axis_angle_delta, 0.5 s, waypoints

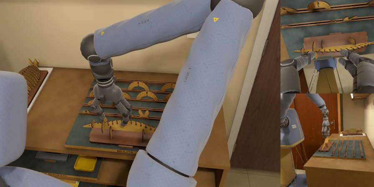R 580 -59 139, 1 -5 -100, -16 -99 4, 76, tips 0 -50 176, 15 49 178, -15 48 178. Base. Camera -147 -307 905, 75 14 -65, 15 -99 -4

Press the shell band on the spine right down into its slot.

position: -0.1 0.1 -1.0; rotation: -0.99 0.17 0.01 1.1; gripper: 7.5; index: 0.0 -0.2 0.1; middle: 0.0 0.0 0.0
base: 0.0 0.0 0.0
